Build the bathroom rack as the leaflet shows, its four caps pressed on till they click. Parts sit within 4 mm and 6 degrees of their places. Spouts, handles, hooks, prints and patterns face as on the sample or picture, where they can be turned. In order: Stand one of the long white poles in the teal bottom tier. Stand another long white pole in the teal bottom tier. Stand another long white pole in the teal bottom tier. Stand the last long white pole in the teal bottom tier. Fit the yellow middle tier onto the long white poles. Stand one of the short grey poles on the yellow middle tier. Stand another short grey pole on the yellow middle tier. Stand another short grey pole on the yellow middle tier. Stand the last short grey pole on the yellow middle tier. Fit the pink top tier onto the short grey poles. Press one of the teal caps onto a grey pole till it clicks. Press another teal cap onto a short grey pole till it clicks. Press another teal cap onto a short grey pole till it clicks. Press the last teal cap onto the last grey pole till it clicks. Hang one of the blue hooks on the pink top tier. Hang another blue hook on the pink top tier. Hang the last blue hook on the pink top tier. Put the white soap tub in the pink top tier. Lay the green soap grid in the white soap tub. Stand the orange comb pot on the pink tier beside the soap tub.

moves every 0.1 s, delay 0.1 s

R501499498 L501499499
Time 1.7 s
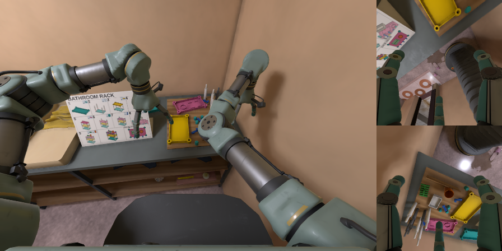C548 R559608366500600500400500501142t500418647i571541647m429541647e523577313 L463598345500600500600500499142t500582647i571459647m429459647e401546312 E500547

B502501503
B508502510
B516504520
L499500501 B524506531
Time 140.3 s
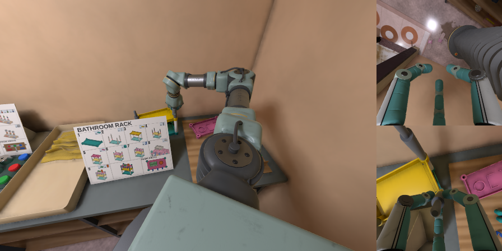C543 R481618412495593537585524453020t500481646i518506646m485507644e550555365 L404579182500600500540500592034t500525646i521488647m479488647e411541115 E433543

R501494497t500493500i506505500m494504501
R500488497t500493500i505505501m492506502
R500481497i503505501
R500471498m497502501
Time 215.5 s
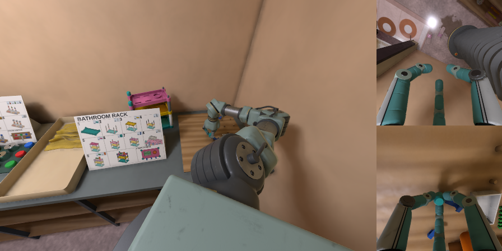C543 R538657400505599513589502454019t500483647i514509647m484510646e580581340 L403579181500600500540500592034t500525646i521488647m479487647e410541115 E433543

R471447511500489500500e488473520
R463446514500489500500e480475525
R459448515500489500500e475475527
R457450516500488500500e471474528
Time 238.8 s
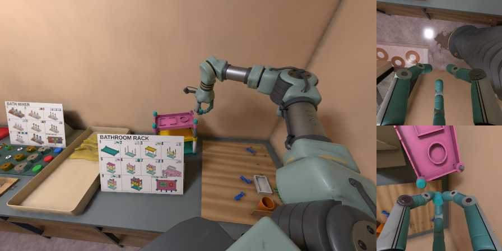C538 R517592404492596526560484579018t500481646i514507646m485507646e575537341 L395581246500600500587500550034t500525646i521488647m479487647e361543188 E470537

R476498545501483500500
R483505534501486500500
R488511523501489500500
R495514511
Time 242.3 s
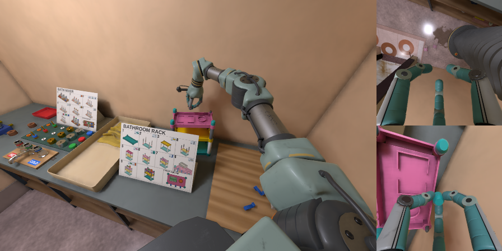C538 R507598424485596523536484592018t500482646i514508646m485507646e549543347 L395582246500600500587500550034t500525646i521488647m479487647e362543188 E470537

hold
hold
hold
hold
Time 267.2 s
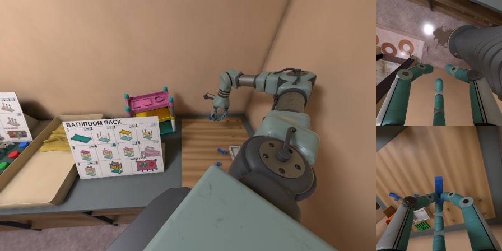C546 R541632393488599488578517560006t500489646i510506647m491505646e587555344 L394578213500600500566500575029t500522647i520488647m480488647e381540147 E451546

R447465473501485505500t500503498 L501490504502496497500
R447466473501485505500m504499498 L502486513503492495500
R447466473500485505500 L503484523505489493500
R447466473500485504500 L504485534506485490500
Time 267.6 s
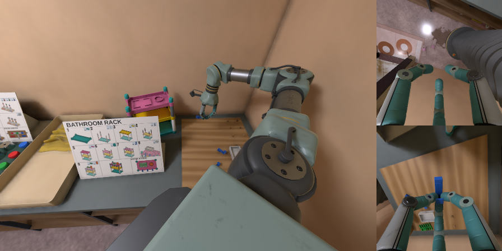C546 R522620384485598487565519574006t500488646i510506647m491505646e584553347 L394576215503600502562497578029t500522647i520488647m480488647e380540148 E451546

R447466473501485504500 L504486540507483488500
R446466473501485504500 L505488544507482488500
R447466473501486504500e465481516 L505489545508481488500
R447466472500486504500e463479516 L506491545508481488500
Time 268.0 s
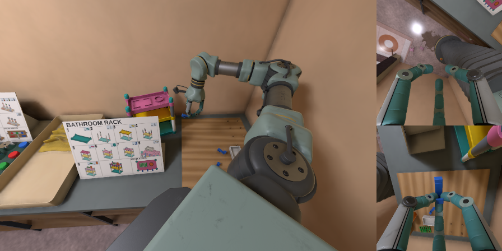C546 R502609375483598485549521585006t500488646i510506647m491505646e576551352 L396571228515598511545484588029t500522647i520489647m480489647e376539158 E451546

R447465473501485504500e460477515 L506492544509481488500
R447466472501485504500e456481514 L506493544508481488500
R447465473501485505500e454480512 L506492545508481488500
R447465473501485505500 L506493546508481487500
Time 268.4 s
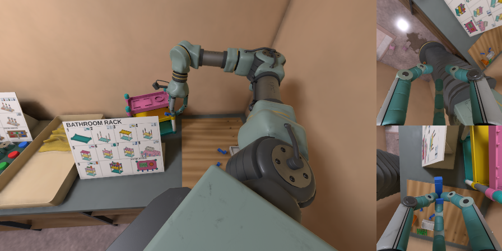C546 R483597365482597483532522592006t500488646i510506647m491505646e562543357 L399568245525594525520470593029t500522647i520489647m480489647e373542168 E451546

R447465473501485505500 L506493545508481487500
R447466473501485504500 L506494545508481488500
R447467472501486504500 L506494545508481488500
R446468472500485504500 L506495545508480488500e497513526
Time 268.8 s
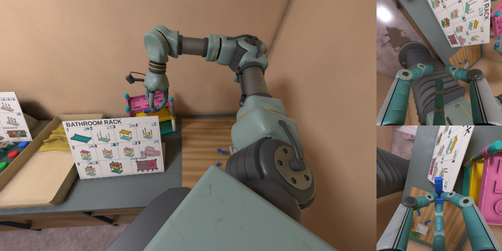C546 R464585356480596481513522597006t500488646i510506647m491505646e546536360 L401565262532586539492461592029t500522647i520489647m480489647e370547178 E451546

R446469472501485505500 L507495545509480488500
R445471471501485505500 L507497545508481488500
R445473470501486505500 L508496546508481488500
R446479470501486504500 L507497546508481487500
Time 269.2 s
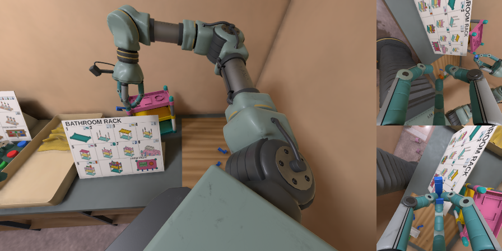C546 R444573347479595478494521598006t500488646i510506647m491505646e527528359 L403563279533577555465456583029t500522647i520489647m480489647e370550187 E451546

R449487471501487504500 L508499546508481487500
R457497474501488504500 L508501546508481487500
R466506478500490503500 L509501545508481488500
R479512485500493502500 L509503544508481489500
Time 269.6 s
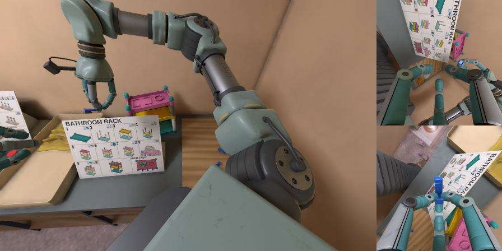C546 R426567337479595476477519595006t500488646i510506647m491505646e508524355 L406562297530566568441457568029t500522647i520489647m480489647e370556198 E451546

R490513490 L509505542508482489500
R498510495 L509507536507484490500
R500506498500500501500 L508507529505487492500
R501502499 L506507521504491495500
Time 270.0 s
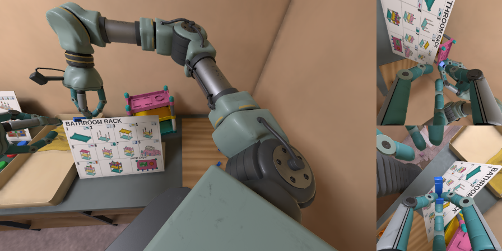C546 R419572333479594474471519594006t500488646i510506647m491505646e502527354 L408564312522556580422461549029t500522647i520489647m480489647e373564208 E451546

L504507514502495497500
L502505508
L501502504
L501500501500499500500
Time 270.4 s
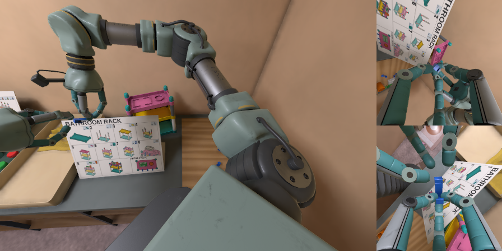C546 R419573333478594474471519594006t500488646i510506647m491505646e502527354 L410567319518553583416464541029t500522647i520489647m480489647e374568213 E451546

L501500500
Ri494495496m503499499
hold
hold
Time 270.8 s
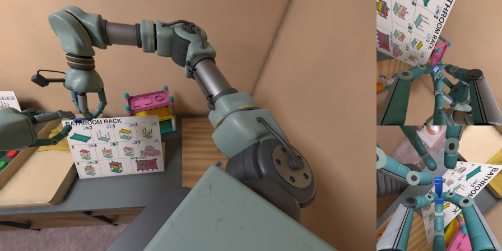C546 R419573333478594474471519594006t500488646i510506647m491505646e502527354 L410567320517553583416464540029t500522647i520489647m480489647e374568214 E451546

hold
hold
L502498499
R502499499
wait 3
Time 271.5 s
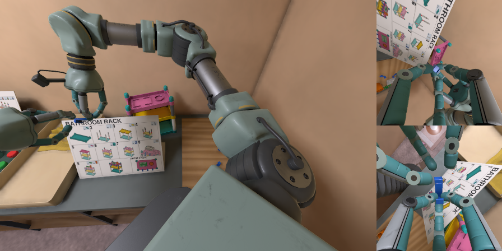C546 R420573333478594474471519594007t500488646i510506647m491505646e502527354 L410567320517553583416464540029t500522647i520489647m480489647e374568214 E451546

L502499499500499498500
L502500499500498496500
L502501500499497493500
L502502501498496491500
L502502502497495489500
